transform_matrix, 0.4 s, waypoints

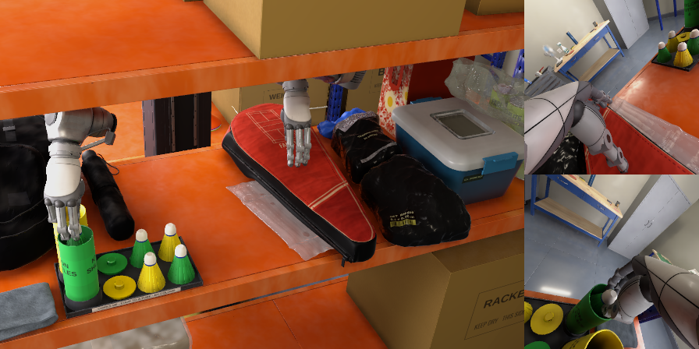R 756 -659 201, 6 -3 -100, 86 -51 7, 21, tips 15 32 134, 26 70 136, 7 67 135, -11 47 60. L 680 -64 186, 0 0 -100, -92 40 0, 104, tips 9 10 133, 25 -112 135, 6 -113 135, -11 -113 131. Base. Camera 1847 -938 1064, -69 47 -55, 53 84 5
right matrix: 0.506 0.860 0.060 0.756 0.862 -0.505 -0.034 -0.659 0.001 0.069 -0.998 0.201; gripper: 0.021; thumb: 0.015 0.032 0.134; index: 0.026 0.070 0.136; middle: 0.007 0.067 0.135; ring: -0.011 0.047 0.060
left matrix: -0.401 -0.916 -0.003 0.680 -0.916 0.401 0.000 -0.064 0.002 0.003 -1.000 0.186; gripper: 0.104; thumb: 0.009 0.010 0.133; index: 0.025 -0.112 0.135; middle: 0.006 -0.113 0.135; ring: -0.011 -0.113 0.131
base: 0.000 0.000 0.000

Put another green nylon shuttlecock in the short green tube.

right matrix: 0.506 0.861 0.061 0.756 0.863 -0.504 -0.033 -0.659 0.002 0.069 -0.998 0.201; gripper: 0.029; thumb: 0.015 0.027 0.134; index: 0.026 0.077 0.136; middle: 0.007 0.073 0.135; ring: -0.011 0.046 0.060
left matrix: -0.401 -0.916 -0.003 0.680 -0.916 0.401 -0.001 -0.064 0.002 0.003 -1.000 0.186
